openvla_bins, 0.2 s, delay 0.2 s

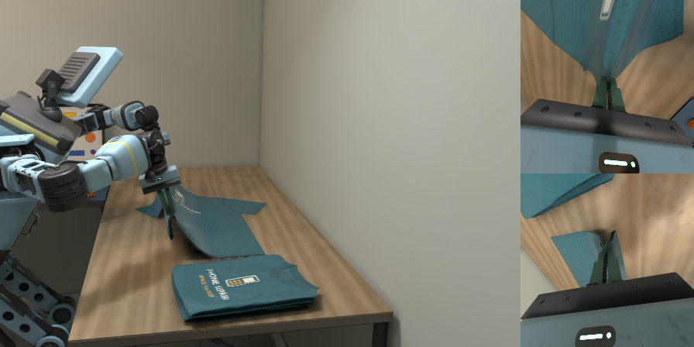R -268 107 1502, 25 92 29, -94 30 -14, 4. L -401 -40 2089, 25 92 29, -94 31 -14, 5. Base. Camera 1425, 3 -97 -24

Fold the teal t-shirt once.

127 122 126 129 128 125 6 128 122 127 129 129 125 0 128 128 128
